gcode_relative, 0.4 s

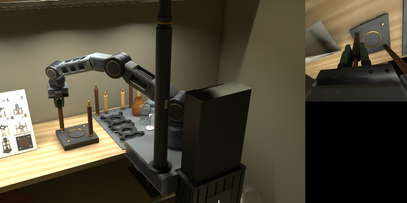R 581 360 191, 17 -4 -98, -26 -97 0, 21. Base. Camera -929 735 880, 78 -47 -41, -51 -86 2

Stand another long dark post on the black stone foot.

G91 G1 X-0.6 Y-0.4 Z-10.7 A0.0 B0.0 C0.0 S0.8
